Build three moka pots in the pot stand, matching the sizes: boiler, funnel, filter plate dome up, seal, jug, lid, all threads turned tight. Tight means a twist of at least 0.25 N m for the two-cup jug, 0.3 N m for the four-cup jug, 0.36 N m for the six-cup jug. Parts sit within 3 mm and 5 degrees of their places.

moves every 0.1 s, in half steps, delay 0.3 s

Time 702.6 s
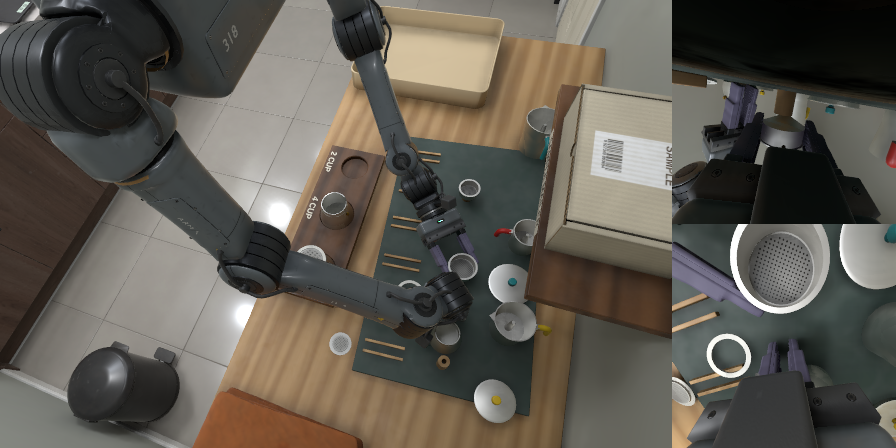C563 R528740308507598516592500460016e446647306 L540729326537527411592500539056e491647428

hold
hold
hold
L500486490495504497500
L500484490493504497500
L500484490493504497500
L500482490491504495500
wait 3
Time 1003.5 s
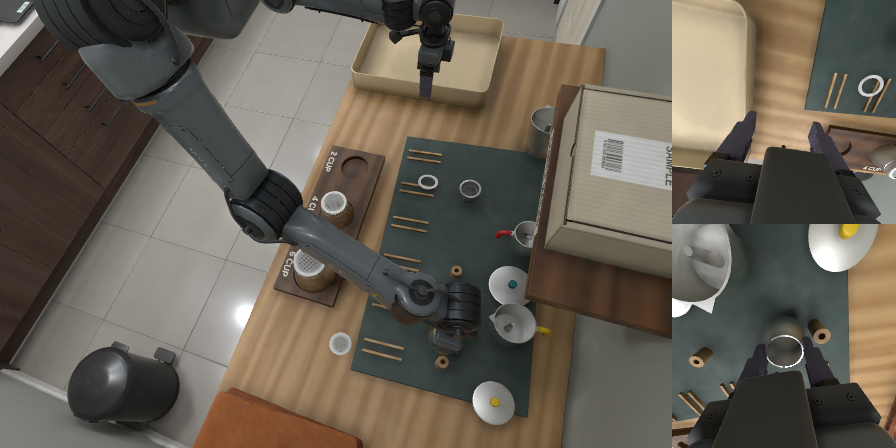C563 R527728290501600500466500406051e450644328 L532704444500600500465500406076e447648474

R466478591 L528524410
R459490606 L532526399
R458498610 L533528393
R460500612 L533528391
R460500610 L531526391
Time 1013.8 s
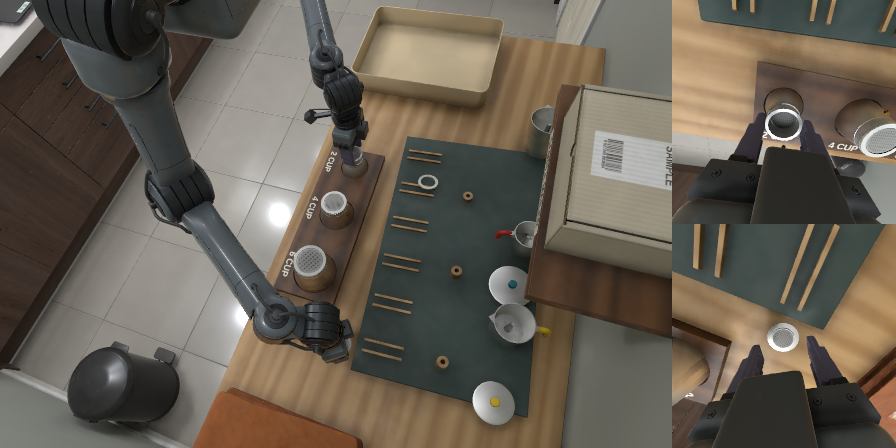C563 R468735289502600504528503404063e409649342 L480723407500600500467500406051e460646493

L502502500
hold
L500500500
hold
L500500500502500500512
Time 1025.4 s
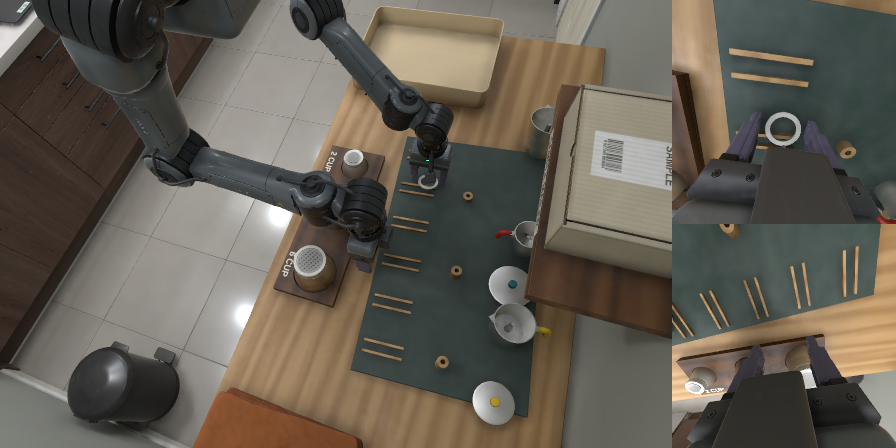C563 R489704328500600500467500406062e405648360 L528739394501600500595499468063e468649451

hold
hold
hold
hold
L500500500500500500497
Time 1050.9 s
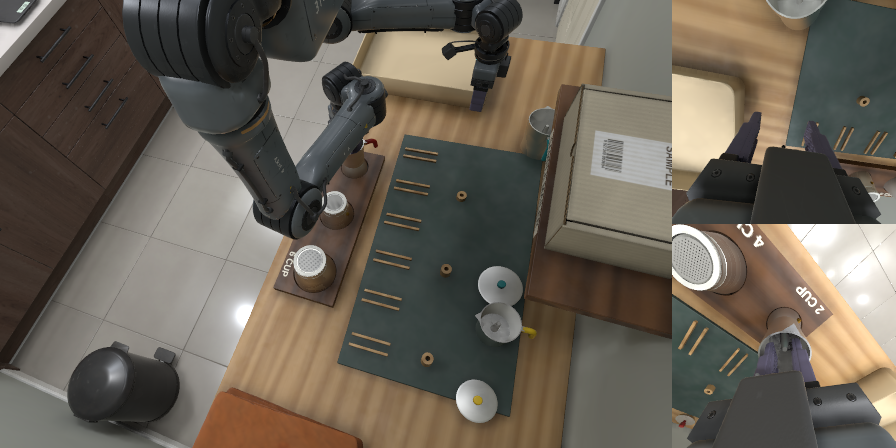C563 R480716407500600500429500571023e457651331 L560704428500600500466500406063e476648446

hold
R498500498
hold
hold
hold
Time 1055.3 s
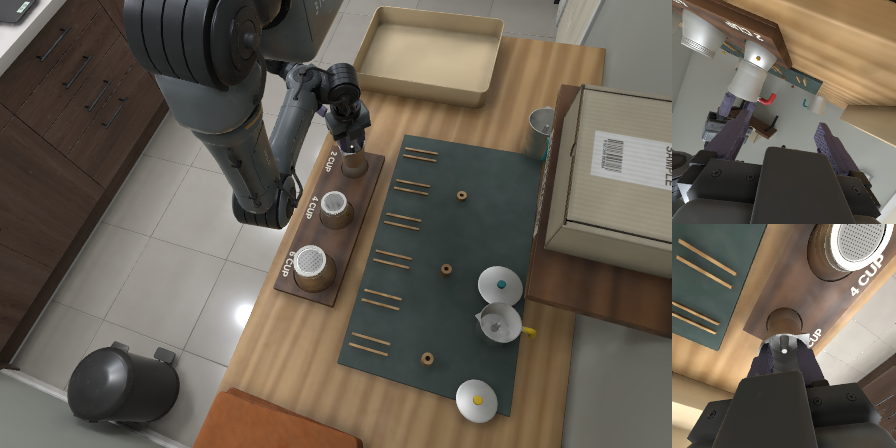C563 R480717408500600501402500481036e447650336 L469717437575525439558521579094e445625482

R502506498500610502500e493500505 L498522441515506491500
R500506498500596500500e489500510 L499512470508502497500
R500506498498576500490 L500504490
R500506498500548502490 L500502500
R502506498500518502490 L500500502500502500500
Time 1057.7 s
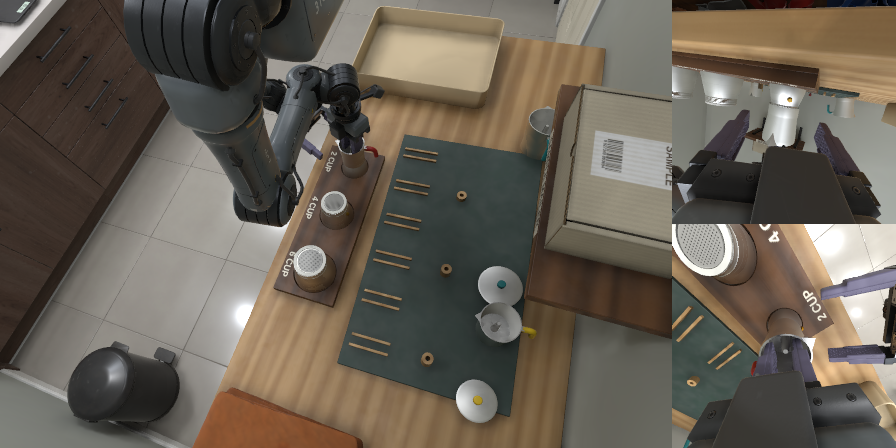C563 R480717407500600500418501557025e449651334 L468724418574528438564500577094e446632465

R500500500502384500500
R500500500500384500500
R502500500500386500500
R500500500500386502500
R498500500500386502500
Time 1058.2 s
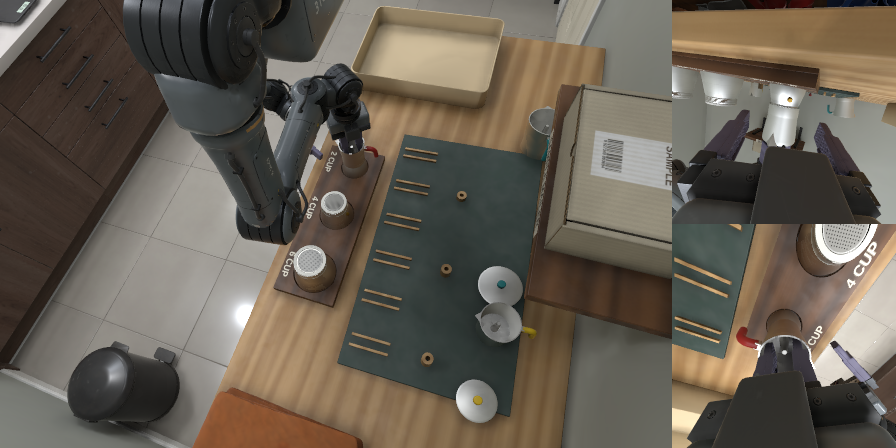C563 R480717407500600500412500452025e450650326 L467724418574528438564500577094e446632465

R498498502500386500500
R500500500500384500500
R500500500500384502500
R500500500500386502500
R500500500500386500500
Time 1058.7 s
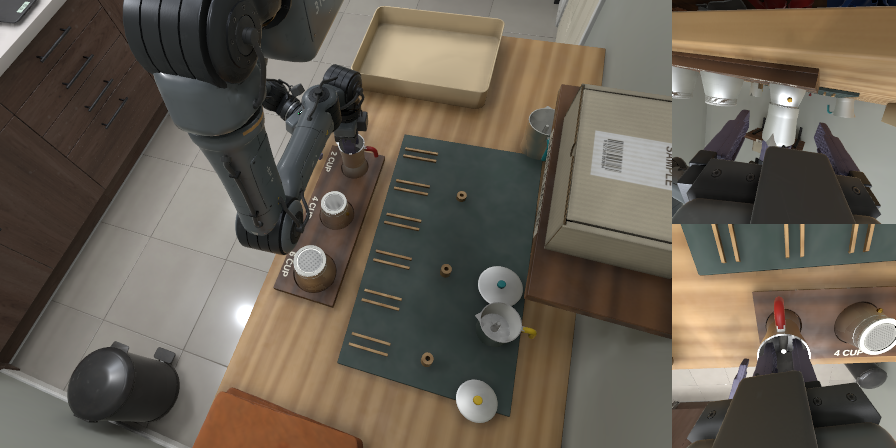C563 R480717407501600499503499400025e451650323 L468724418574528438564500577094e446632465

R500500500500384500500
R500500500500384502500
R498500502500386502500
R498500500500386500500
R502500500500386500500e517502519
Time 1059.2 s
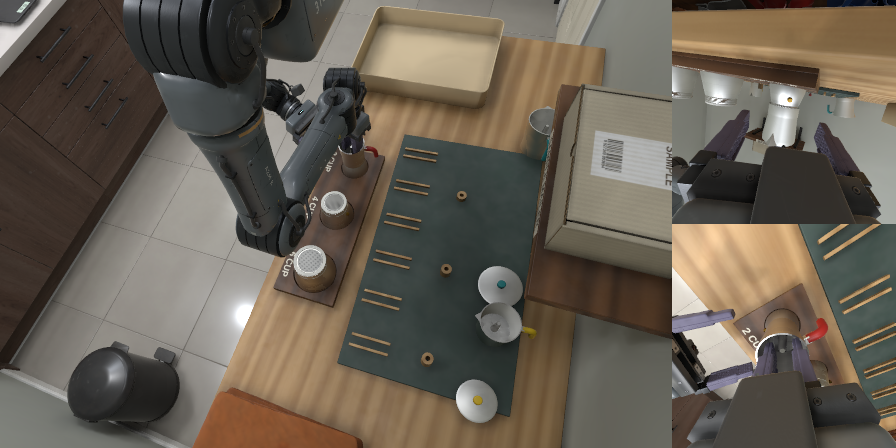C563 R480717407500600500586500449025e451650323 L468724418574527438564500577094e446632465

R502500500500384500500
R500500502500384500500
R498500500500386502500
R500500500500386502500
R500500500500386500500e521500515
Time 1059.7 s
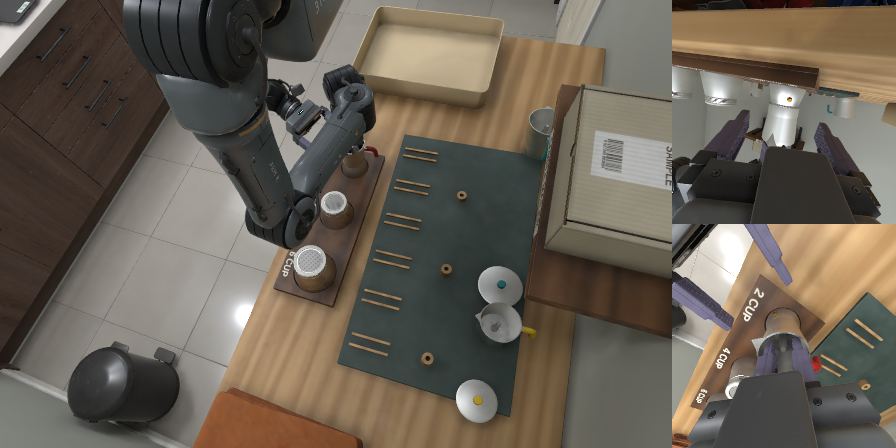C563 R480717407501600500578499563025e456650328 L468724418574528438564500577094e446632465

R500500500500384500500e507500505
R498502500498384500500e496500503
R498500500500386500500e498500502
R500500500500388500500e500500500
R502500500500404500500e500500498
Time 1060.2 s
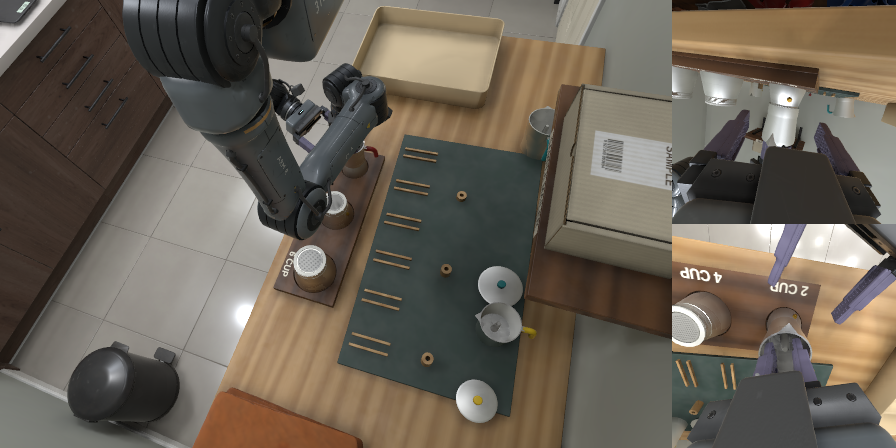C563 R480717407500600500490500600025e459650331 L468724418574528438564500577094e446632465

R500500498500426500515e502500500
R500500498500458500500
hold
hold
hold
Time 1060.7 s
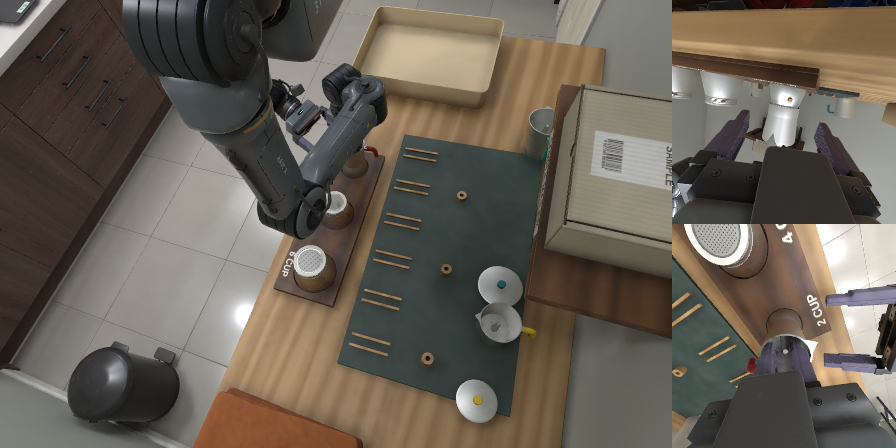C563 R480717407500600500418500557025e459650331 L468724418574528438564500577094e446632465

hold
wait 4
R500502500500528500500
R500504500500562500500
R500504500500588500500
R500504500500606500500
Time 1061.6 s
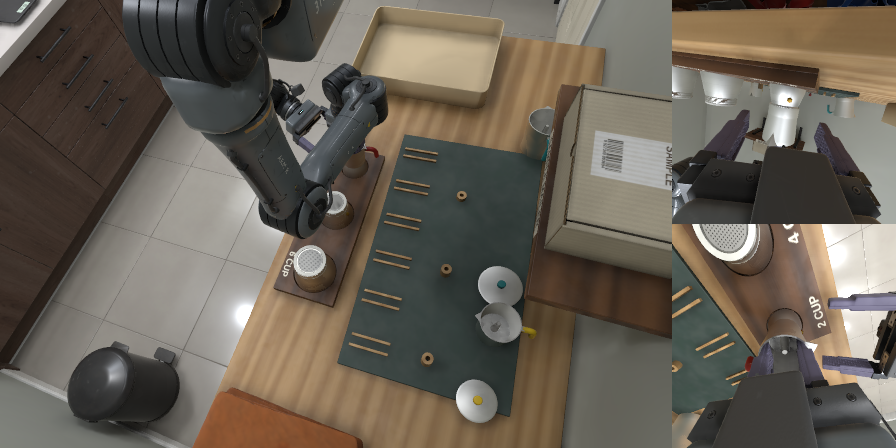C563 R480717407500600500417500555036e460650331 L468724418574528438564500577094e446632465

R502504500500614500500
R502504500502616502500
R502504500502616500500
R502506500500616500500
R504506499500616500500
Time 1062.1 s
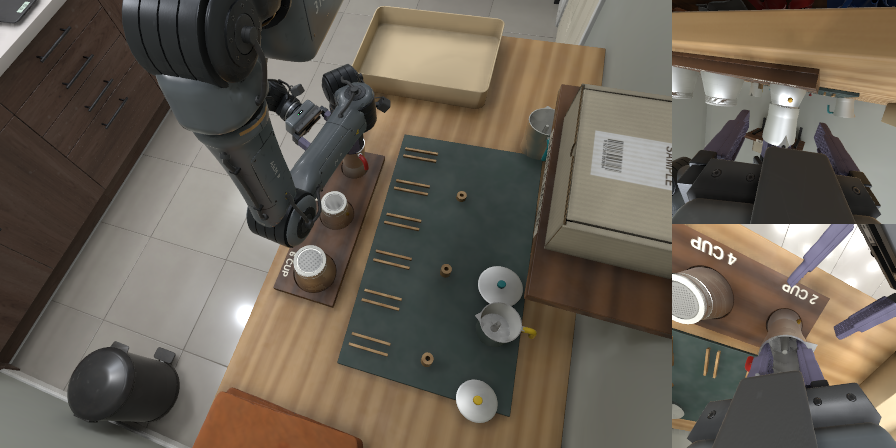C563 R480717407500600499485501599036e455650327 L467724418574528438564500577094e446632465

R504506497502616500500
R504504497502616500500
R504506497500616500500
R504506497500616500500
R502506498500616498500
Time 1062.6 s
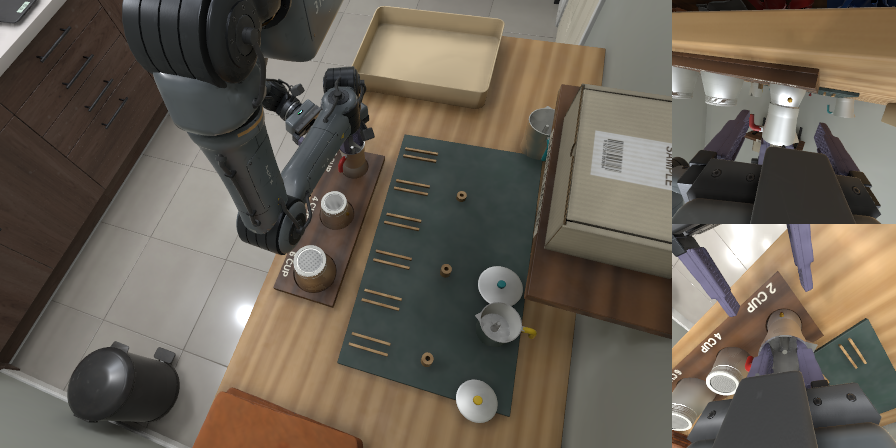C563 R480717408500600500586500550036e450650323 L467724418574528438564500577094e446632465

R502506498500616498500
R501506496500616500500
R501506496500616500500
R502506498500616498500
R500506498498616498500
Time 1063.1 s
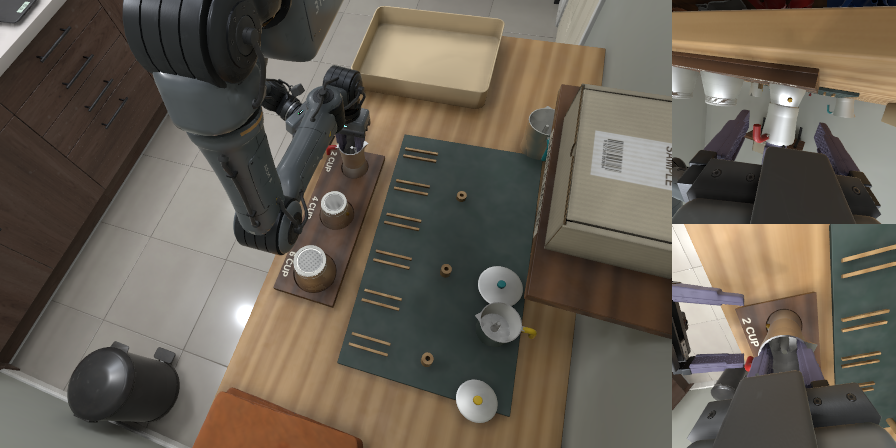C563 R480717408500600500590500456036e450650324 L467724418574528438564500577094e446632465

R500506498500616500500 L502502498
R500506498500616500500e489502532 L511506492
R500506498500616500500 L519512483
R502506500498616500500 L531516477
R502506498498616500500 L537520467500498500500
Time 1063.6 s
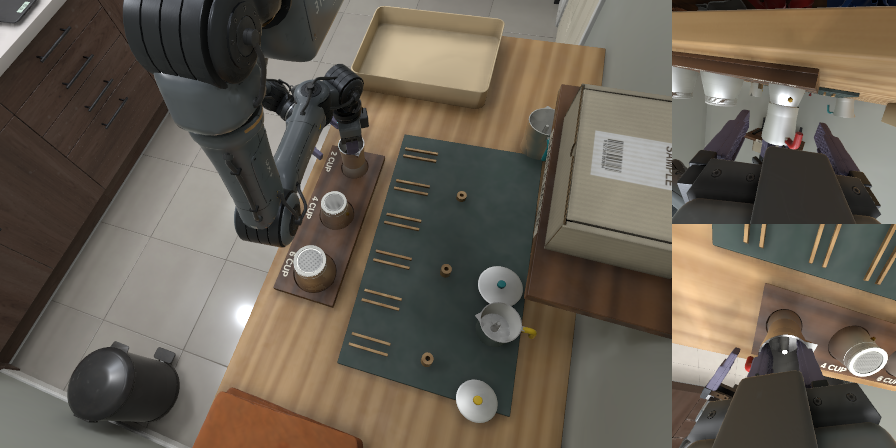C563 R480717407500600500502500400036e449650327 L468724418574528438564500577094e446632465

R500506498498616500500e484498527 L543522464
R500506498498612500500e490498512 L539522465
R501506496500596500500e492498503 L532518472
R502506498500576500500e494500503 L525514480502500500460
R502506498498544500500 L512508490502500500460
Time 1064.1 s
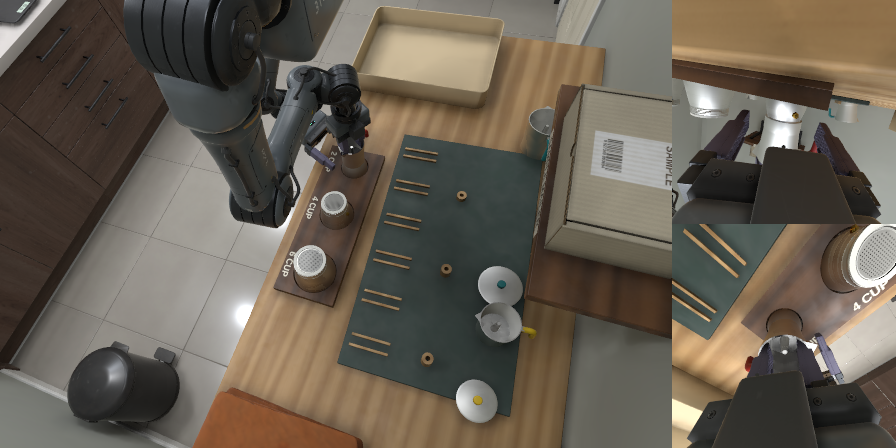C563 R480717408500600500408500462036e446650336 L477730410574527439563500577094e452637460

L506502497500500500460
hold
hold
L500500500500500500473
hold
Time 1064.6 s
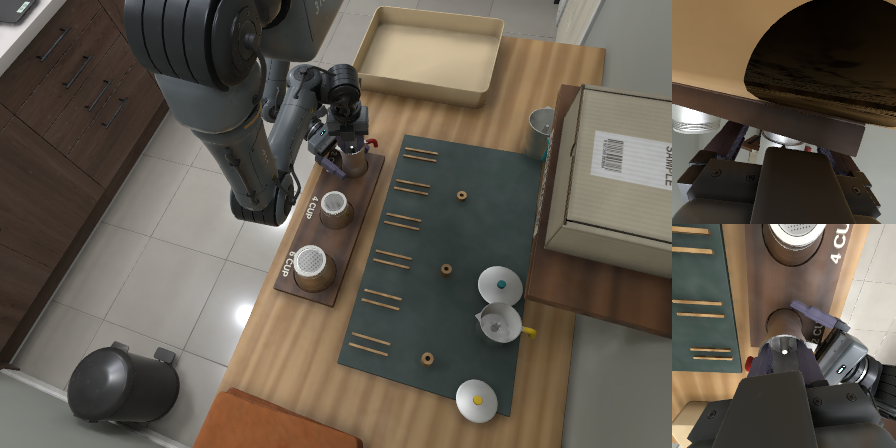C563 R480717408500600500400500507036e446650337 L482732406574528439563500577094e454639458

hold
hold
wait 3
R502504498500528500500e492498499
R502504498500560500500e494498499
R502504498500588500500e496498501
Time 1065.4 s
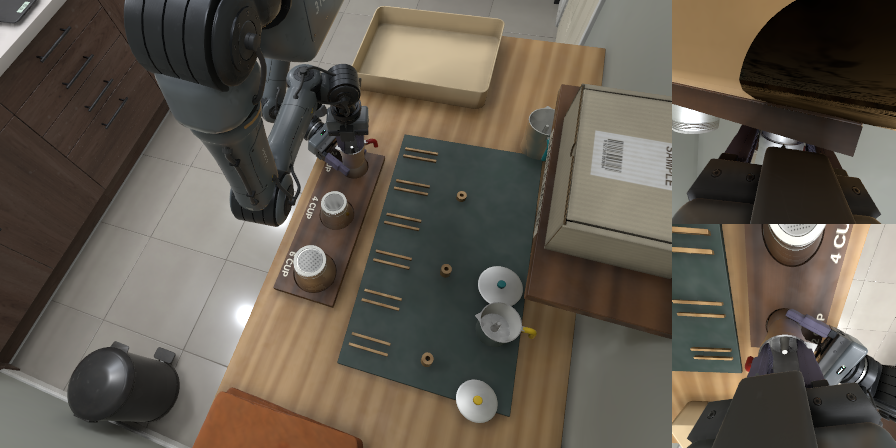C563 R480718407500600500400500507036e446650337 L482732406575528439563500578064e454639458

R502504500500602500500e495500505
R502504500500594500500
R502504500500574500500e478496526
R502504498500544500500
R501504496500518500500
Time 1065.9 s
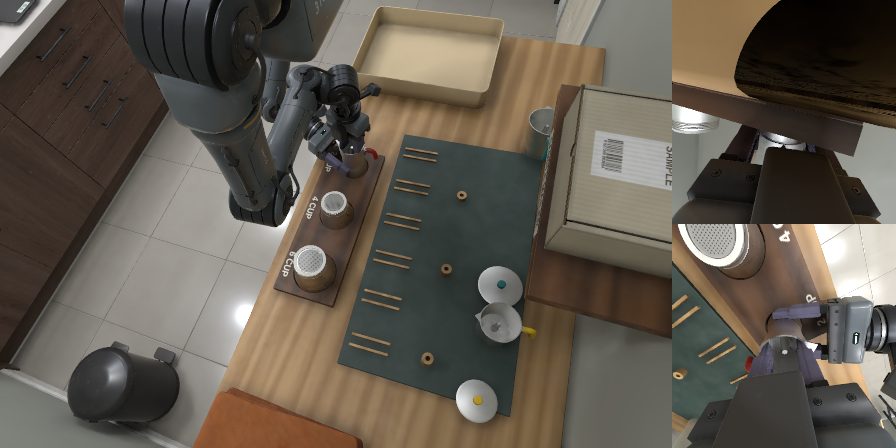C563 R480718407500600500427500568035e445650337 L482732406575527439563500577063e454639458

hold
hold
R501504496500506500490 L494506503501498504522
hold
hold
hold
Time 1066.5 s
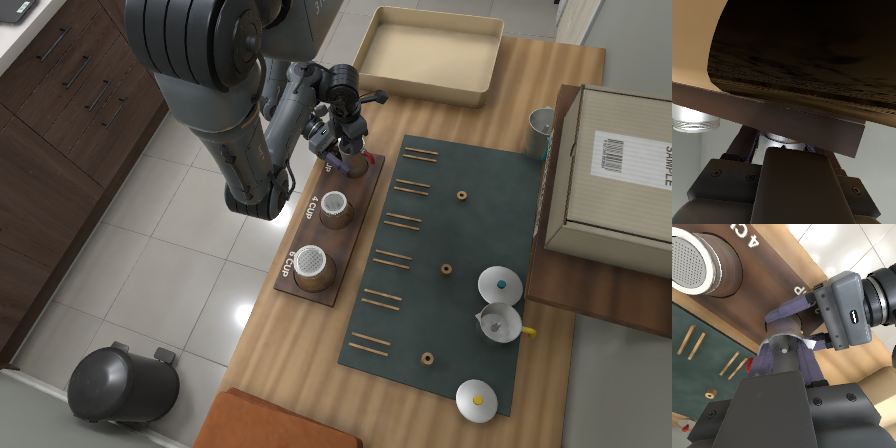C563 R480718408500600500445500584036e443650340 L482731406574526438564499577062e454639459

hold
L500500500
R500500500500500500500
hold
hold
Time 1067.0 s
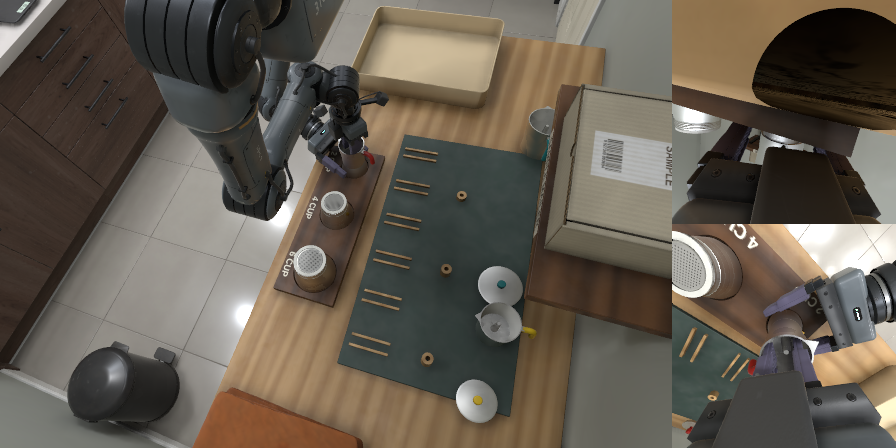C563 R480718407500600500448500585026e442650340 L481732406574528439564500577084e454639459

hold
R502480502e546504484 L481494505
R504460501e599506463 L460488513
R512446486500498500500e634500441 L443482522
R513438467500494500500e630488430 L431478526
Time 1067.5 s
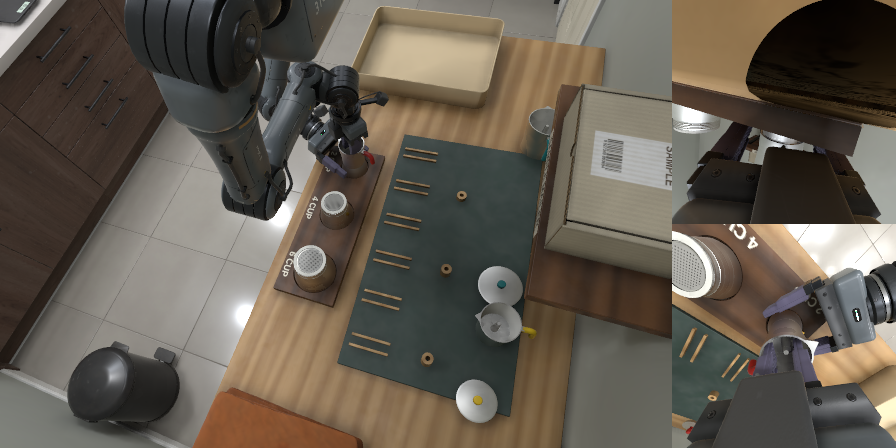C563 R480718407500600500447500585026e442650340 L482732406574528439564500577084e454639459

R517440446498492502500e588482418 L427478524
R527454420498488502500e518482400 L440480518
R538470398500484502500e472484393 L460486515
R544486387500480500500e448482407 L483494505
R546496387500480500500
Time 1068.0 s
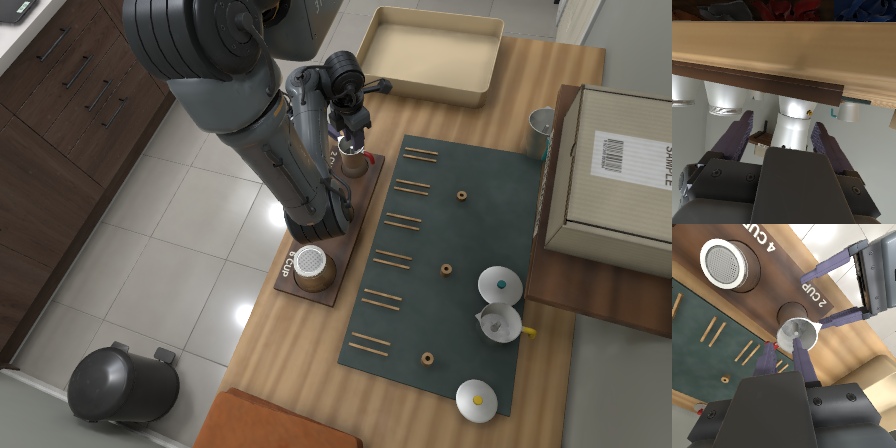C563 R483704401500600500444500583026e471648324 L466727412574528439564500577084e446634456

R546504389500482500500e405488453 L502500500
R546508389500482500500e397492479
R544510389500480500500
R547510391498482498500
R545510393498482498500
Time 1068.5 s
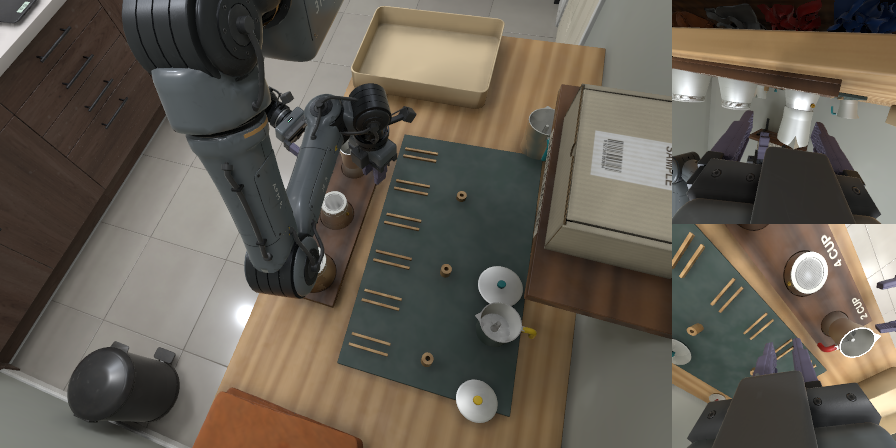C563 R495700372500600501431499573026e455644302 L461725413574528439564500577084e444632455

R545508395500482498500e448508551
R543510395500482500500e451512571
R543510391498482500500e477514571
R543510391498484498500e508514558
R540508402498484498500e526514544
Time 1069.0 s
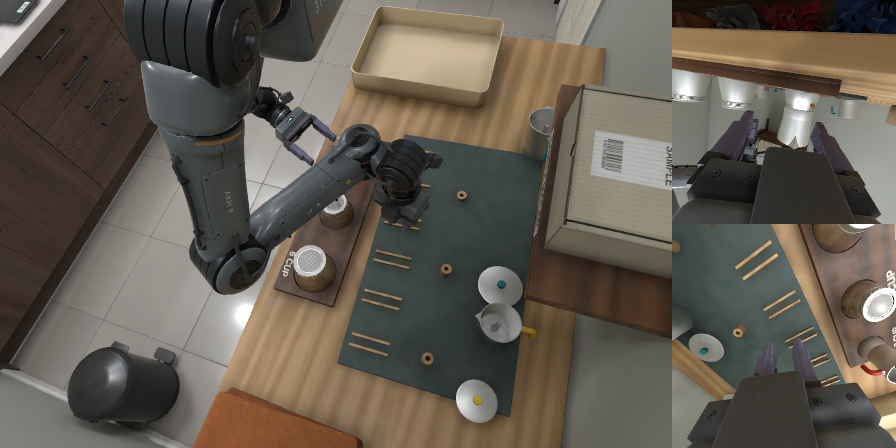C563 R508702339500600501418499558026e433645313 L460725413574528439564500577084e444632455

R531508428500488500500e527512530
R519506456500492500500
R509504482
R503500495
hold
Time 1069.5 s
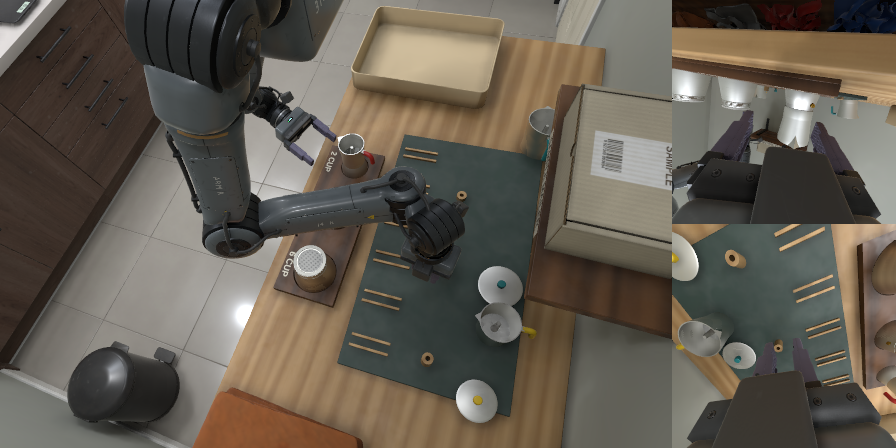C563 R518704315500600500411500546026e436648323 L461725413574528439564500577084e444632455

hold
hold
hold
Le497496507
Le492492515
Le491492522
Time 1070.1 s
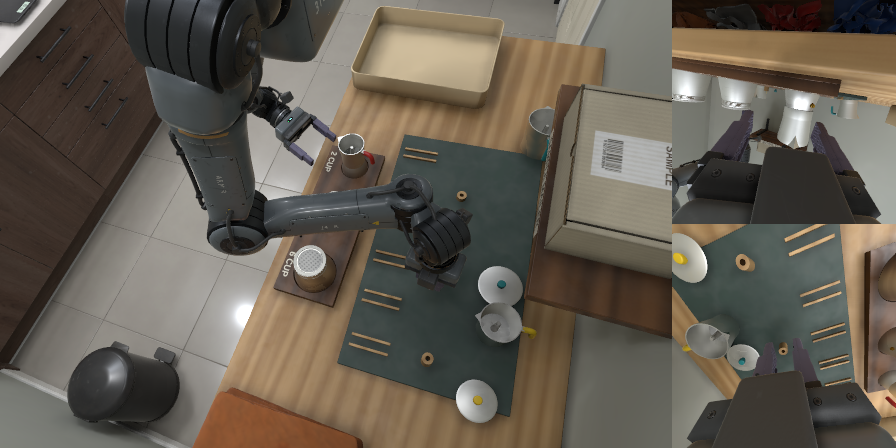C563 R519704312500600500411500545026e437648324 L460725413574528439564500577084e444632455

hold
hold
hold
hold
B500499500
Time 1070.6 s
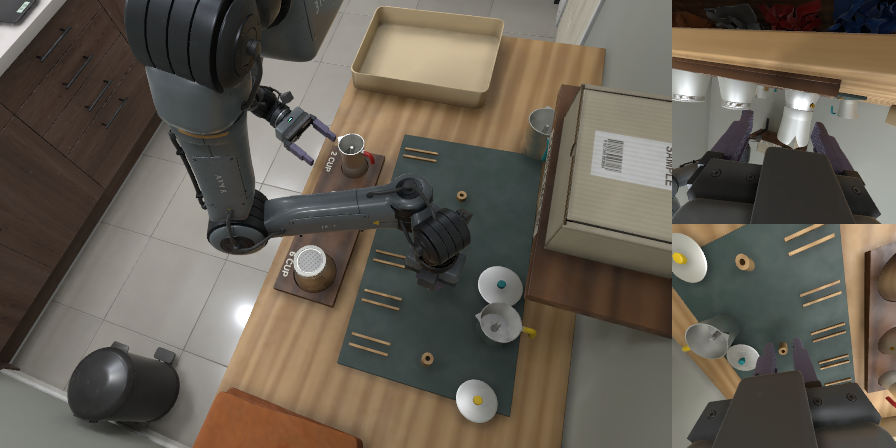C563 R519704313500600500411500545026e437648324 L460725413574528439564500577084e443631458

B499490500
B499476500
B499461500
B499450501
B499445501
B499447500
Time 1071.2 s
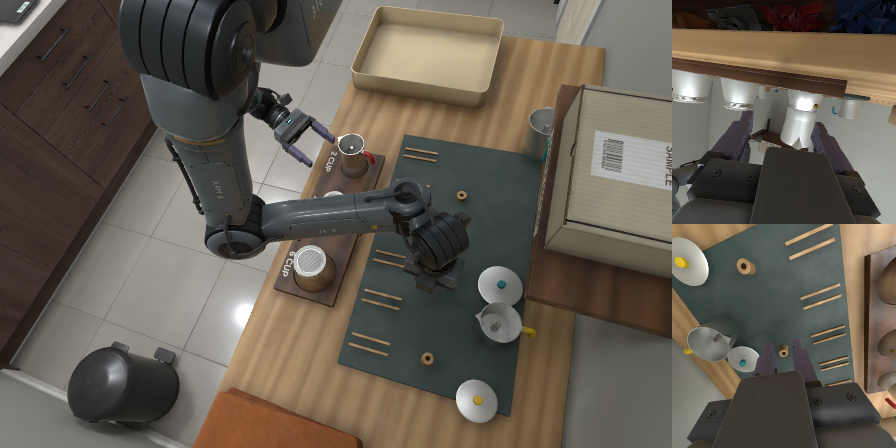C563 R516704307500600500411500545026e434648315 L458725408574528439564500577084e439631450

B499454500
B499465501
B499480501
hold
hold
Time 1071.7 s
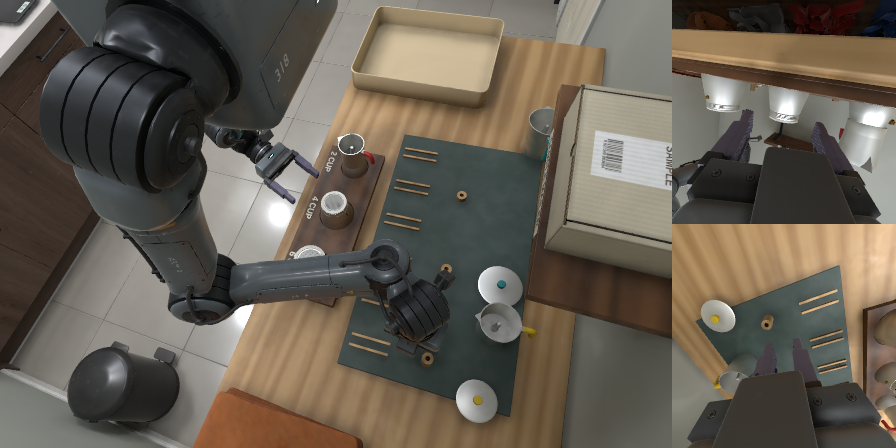C563 R507704282500600500411500545026e426648294 L448725383574528439564500577084e431631428

hold
hold
hold
hold
hold
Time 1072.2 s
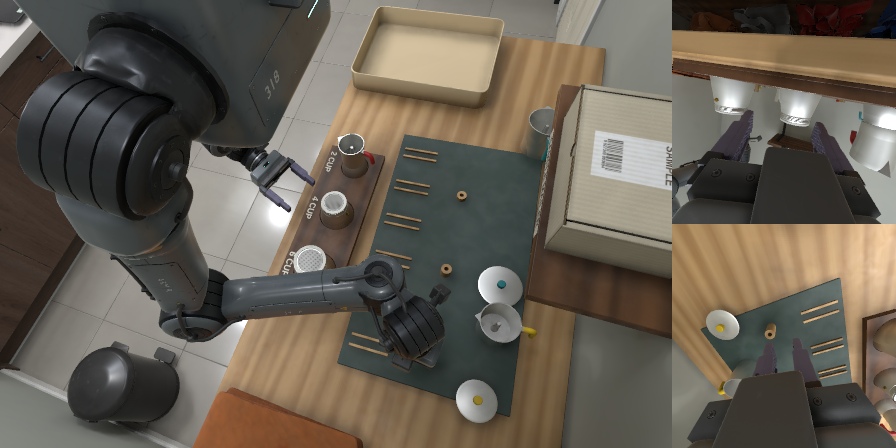C563 R505704278500600500411500545026e424648289 L447725379574528439563500577084e429631424

Re494500511
Re488500524
Re485500529
Re487500529
Re489498528
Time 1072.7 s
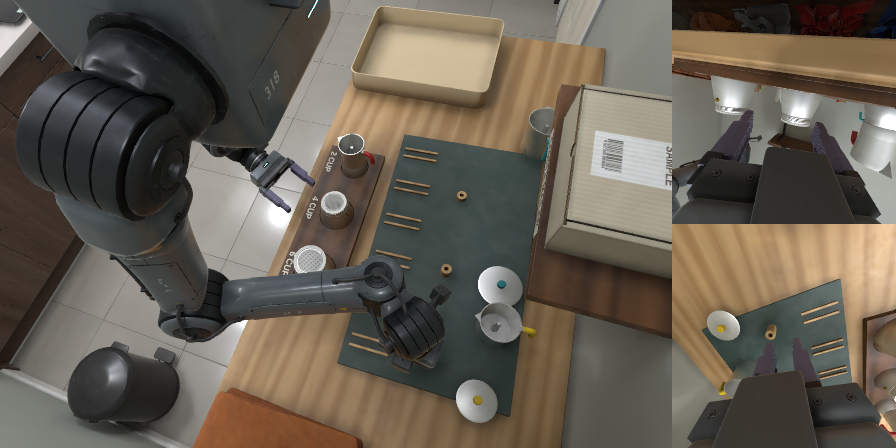C563 R505704278500600500411500545026e423648290 L447725379574528439563500577084e429631424

Re488498526
R500500500500500500496e492500526
R513504504500500498500e501502520
R532508511499502494500e516504513
R566516521496502488500e536506506
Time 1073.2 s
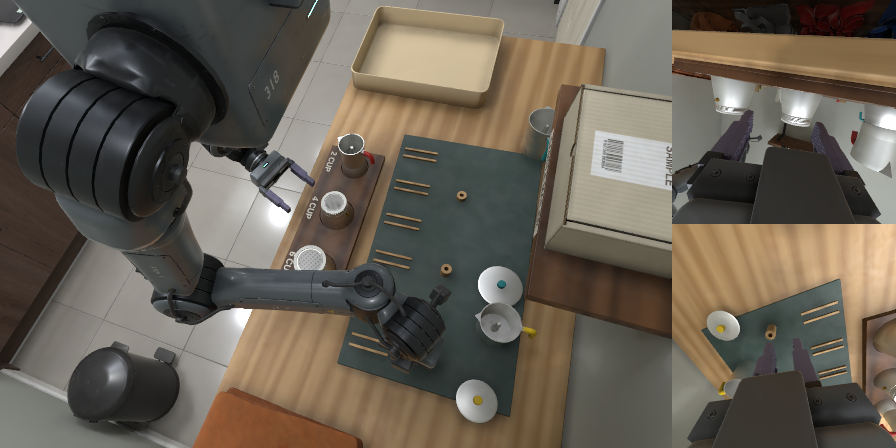C563 R505704278500600500411500545026e420648297 L446725379574528439563500577084e429631423

R597524533493502483500
R614528540493504481500
R618528541494504479500
R620528541494504479500
R616528541494504479500
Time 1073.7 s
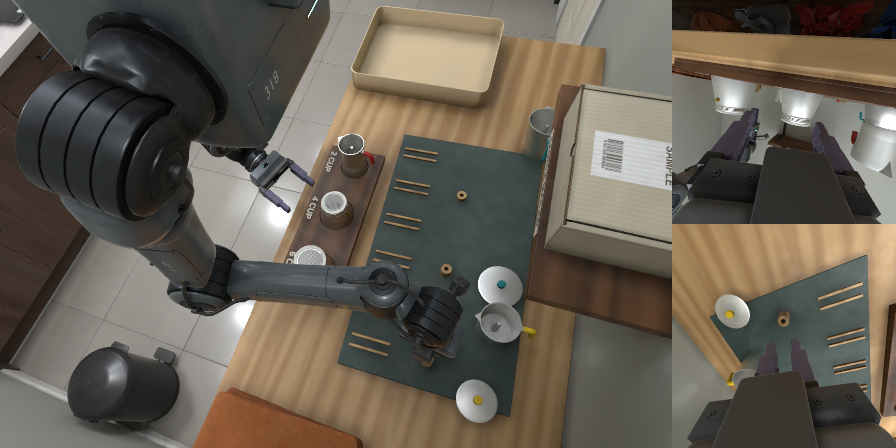C563 R519708282508600497411508546022e427650300 L446725379574528439563500577084e429631423

R595522533495502483500
R564514522496502488500
R532508511497502492500
R511502504
hold
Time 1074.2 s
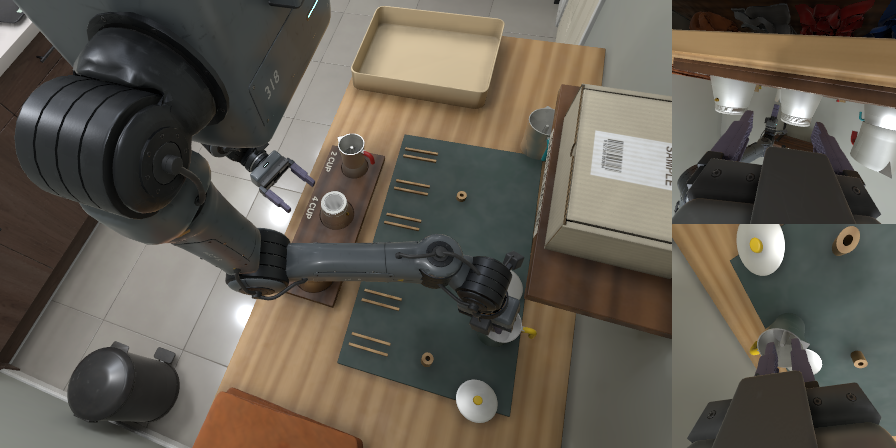C563 R550715293525596492416526548022e448650306 L447725379574528439563500577084e429631423

hold
hold
R498506498504500512500
R494510499507500519500
R498508498506500513500
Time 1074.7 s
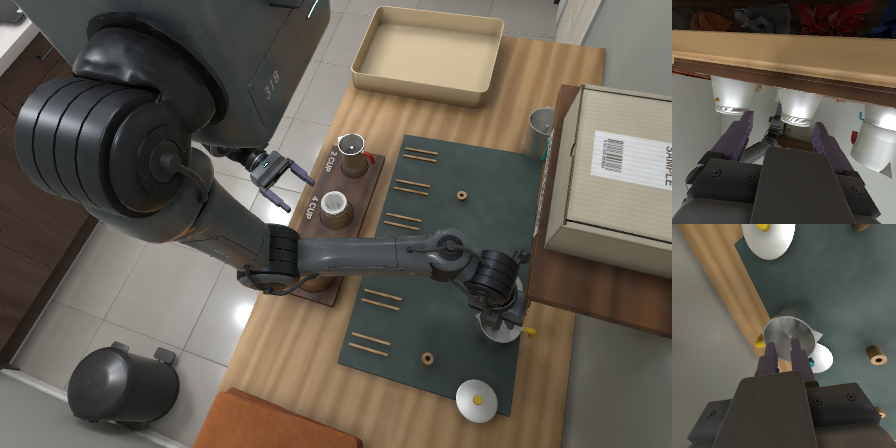C563 R554716295528595490417529548022e451650307 L447725379574528439563500577084e429631423

R498510500503500508500
R500516500504500512500
R502522498507500519500
R502524498508500525500
R498522500508498523500
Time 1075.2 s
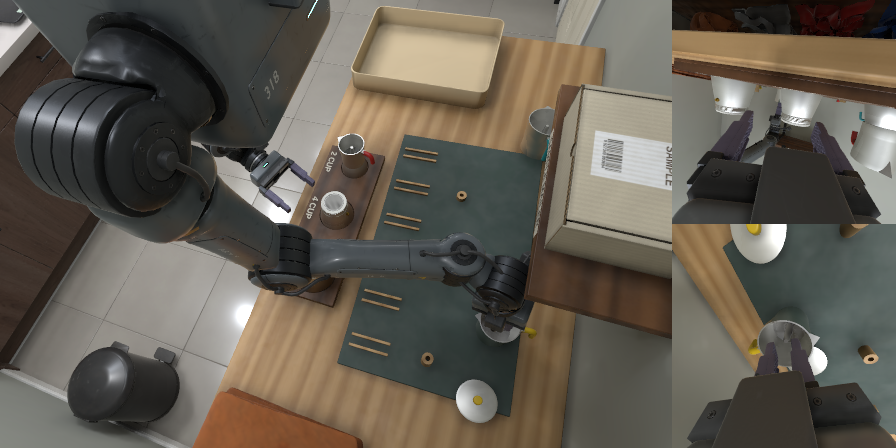C563 R553719294517598494415518549022e456649307 L446725379574528439563500577084e429631423

R498516502504498513500
R498512500503500506534
hold
hold
hold
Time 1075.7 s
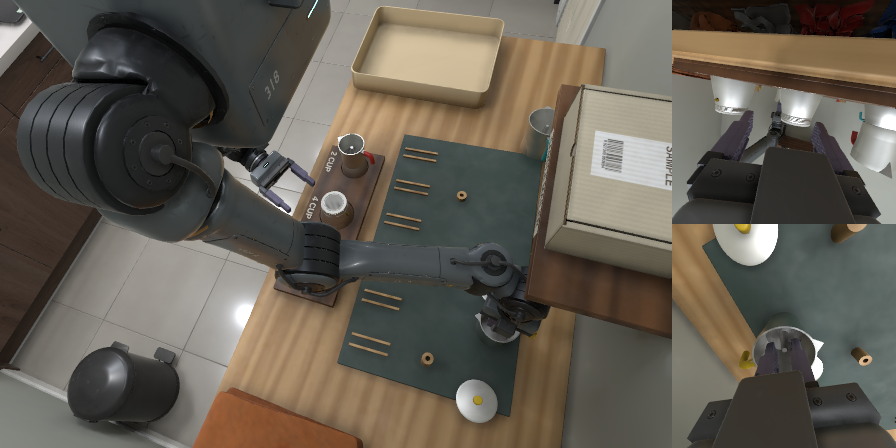C563 R553725294500600500413500549022e468646306 L447725379574528439563500577084e429631423

hold
hold
hold
hold
hold
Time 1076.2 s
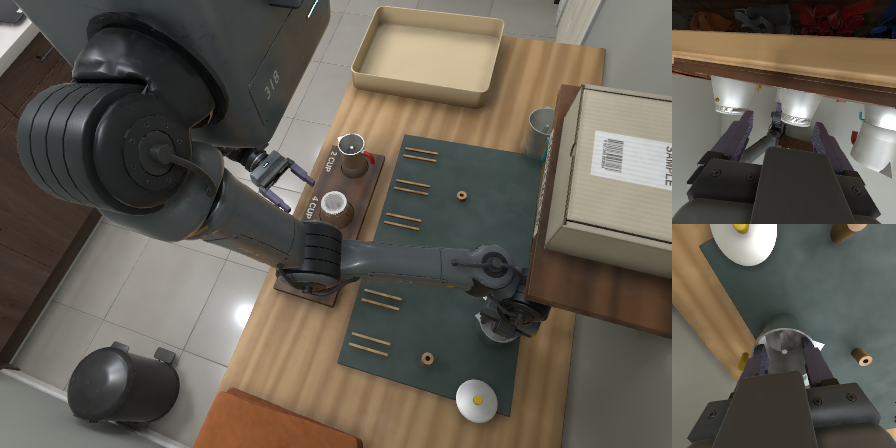C563 R553725294500600501413499549051e468646306 L446725379574528439563500577084e429631423

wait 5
R500500502
hold
hold
hold
R487488506497498496500 L517498507500500500510
R468472515497490492500 L533496513
R444460530494466491500 L537494516
R426450543492440489500 L535494512
R421454552493416493500 L519496507
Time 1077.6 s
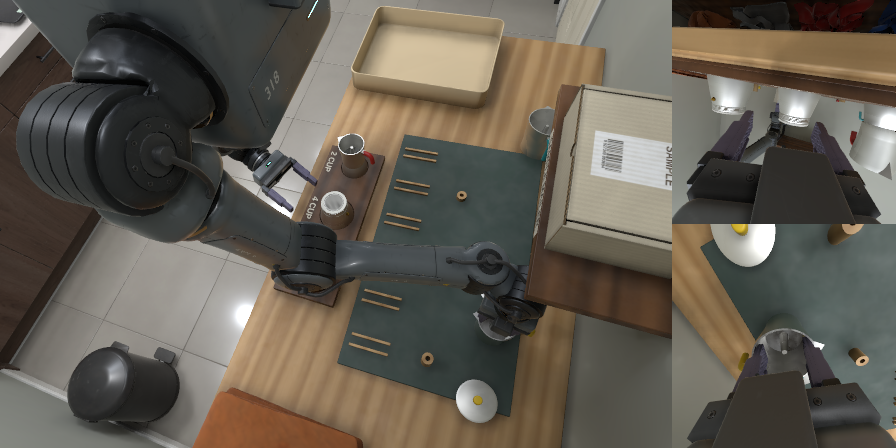C563 R551723295502600500412502548052e466647306 L449725379574528439563500577084e429631425

R426464555491400497500 L505498503
R436472553490392500500
R441478550488392502500
R447484549488392504500
R451488547488390504500
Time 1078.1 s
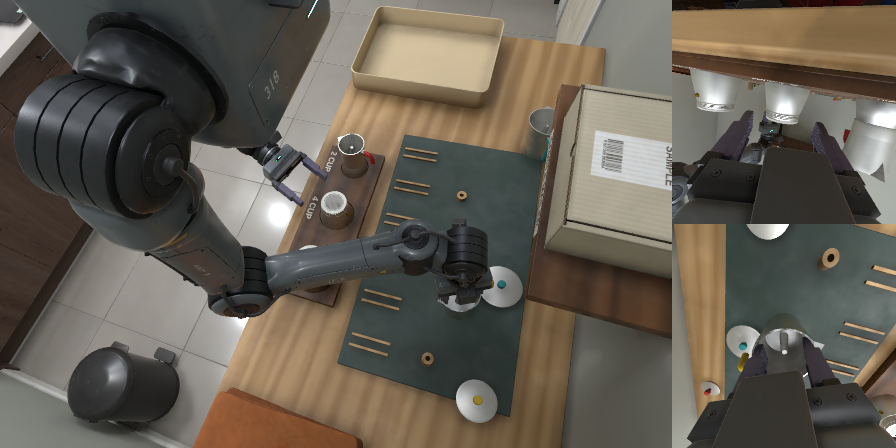C563 R532712308510599497403509478052e439651298 L455724382574528439564500577084e431631434

R455490546490390504500
R457492546491392506500
R459492547491392506500
R461494545491392506500
R461496545491392506500
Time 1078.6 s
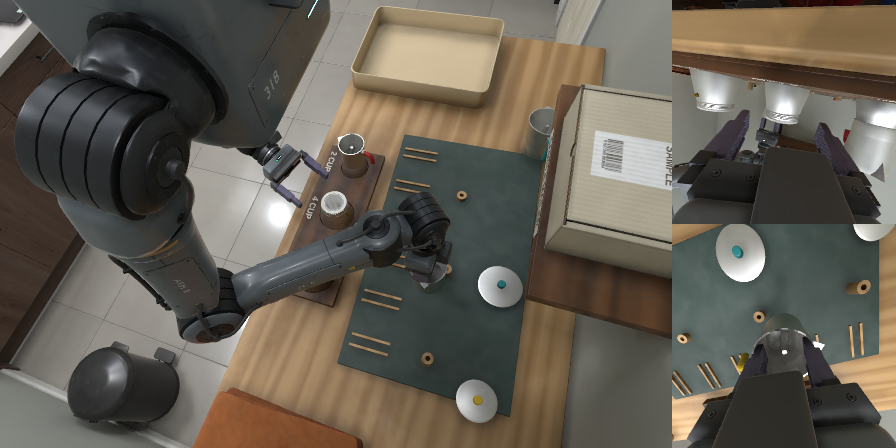C563 R517708322510599497470500405052e429649289 L455724382574528439563500577094e431631434

R461494545493394505500
R461494545493392505500
R459494545493392505500e498504525
R459494543493392505500e499504531
R459496543495392505500e497502531
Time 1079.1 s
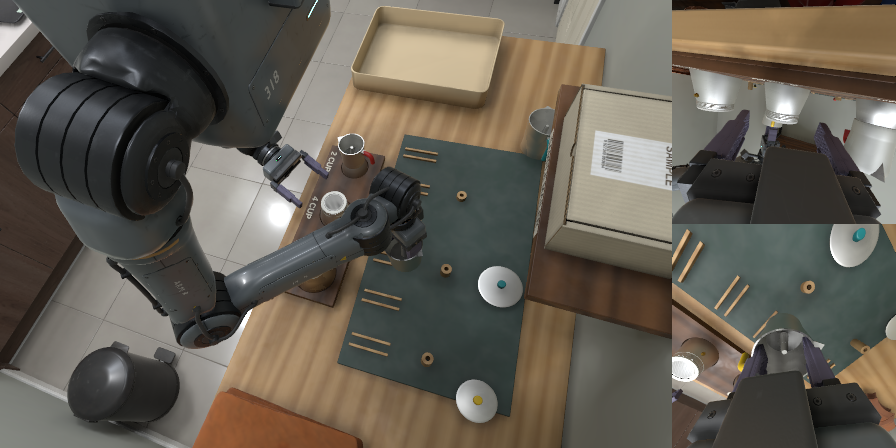C563 R506706335508600498567493426052e427649287 L455724382574528439563500577094e431631434

R459496543495392505500e495502529
R459496543495392505500e493502534
R459496543495392505500e492500538
R459494543497392505500
R458496539497392505500e490498528
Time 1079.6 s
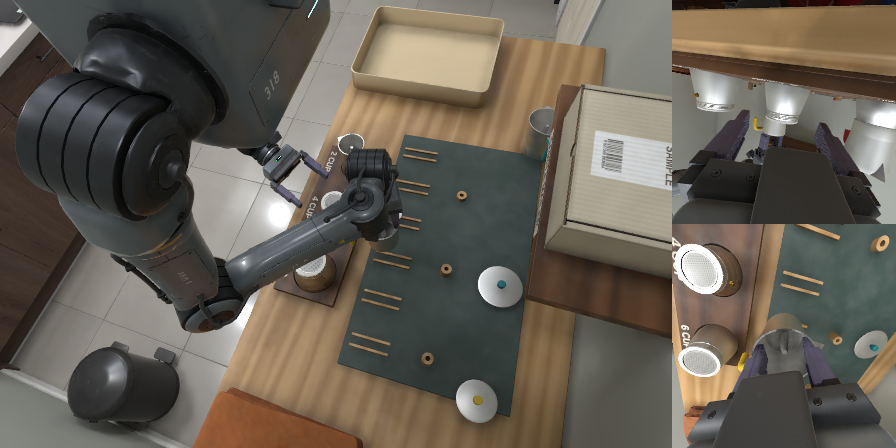C563 R493705348506600499595495532052e427650295 L455724382574528439563500577094e431631434

R458496537496392503500e492498512
R458496537496392503500e492498503
R456496538498392502500e490498504
R455496534498392502500e490498504
R455496532498392502500e492498501
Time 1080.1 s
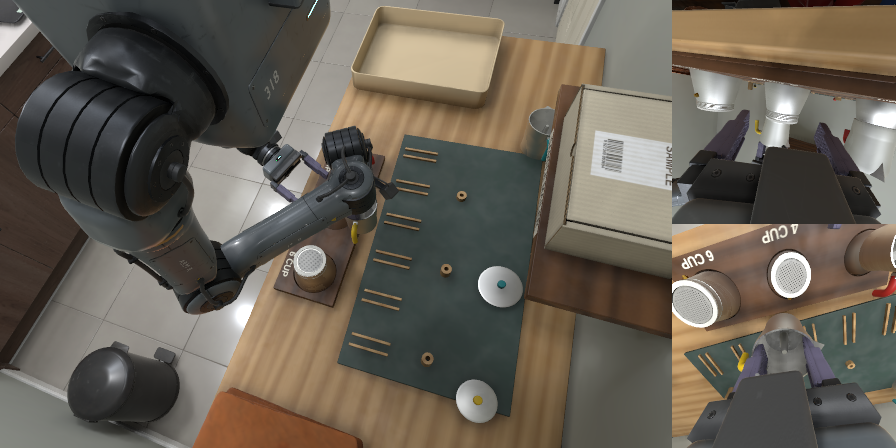C563 R483704358504600500530499595052e425649300 L455724382574528439563500577094e431631434

R454498530500392502500e492498499
R458498525500398502500e492498501
R466498518500422502500e494498499
R476498512500448502500e495498497
R488500504500472500500
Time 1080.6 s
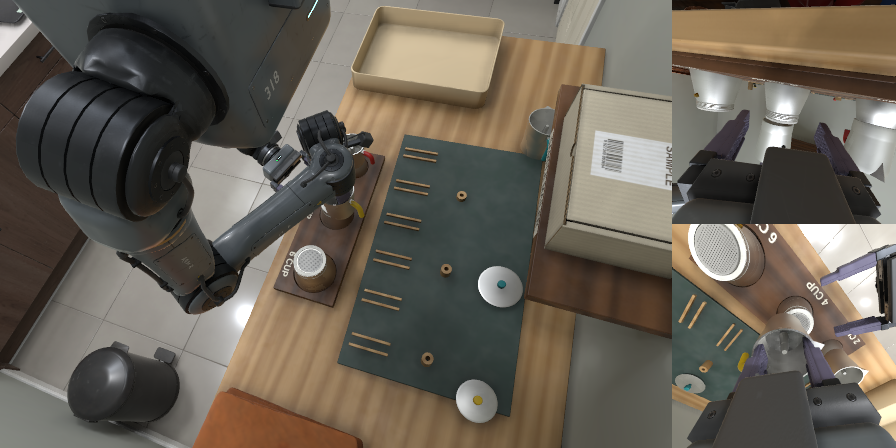C563 R470703367501600501434500575052e423649301 L455724382574528439563500577094e431631434

hold
hold
hold
hold
hold
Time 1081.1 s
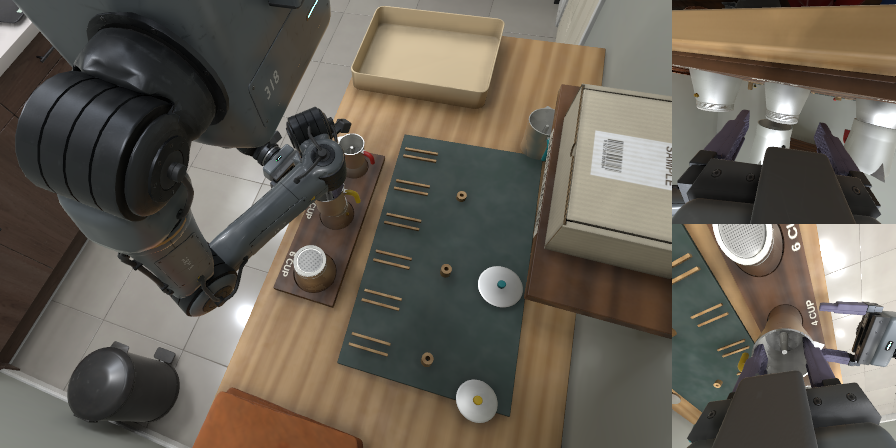C563 R466703369501600501412500548052e423649300 L455724382574528439563500577094e431631434

hold
hold
hold
L502500500
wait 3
R502504510
R505510519
R507512515
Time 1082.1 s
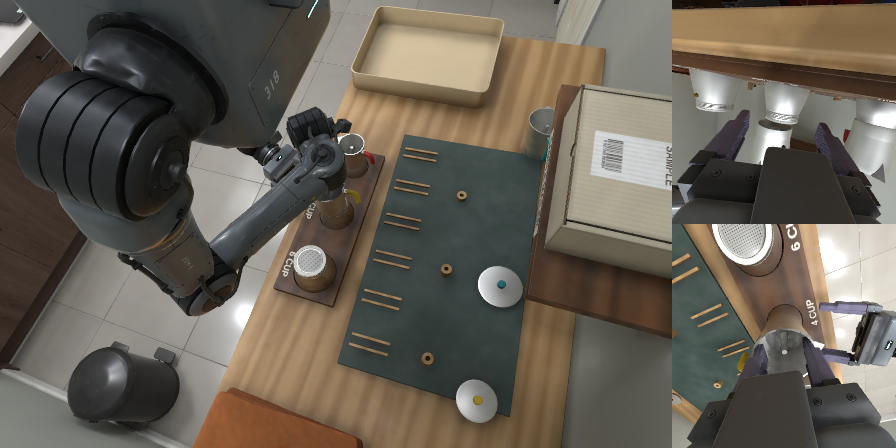C563 R466703369500600501412500548052e423649300 L455724382574528439563500577094e431631434

R501514504
R498514498
R500514498
R500512500
R500508500
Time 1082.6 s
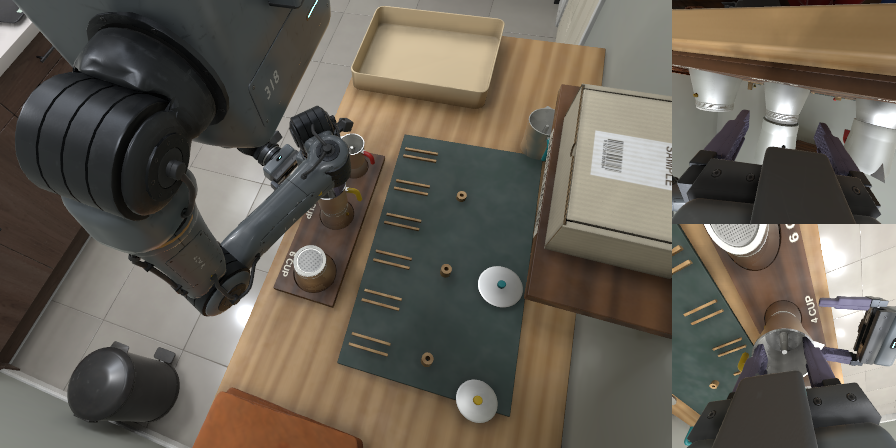C563 R467706372500600501412500548052e428650300 L455724382574528439563500577094e431631434

hold
hold
hold
R500504500500500502500
R500510500500504502500
R500508502500528500500
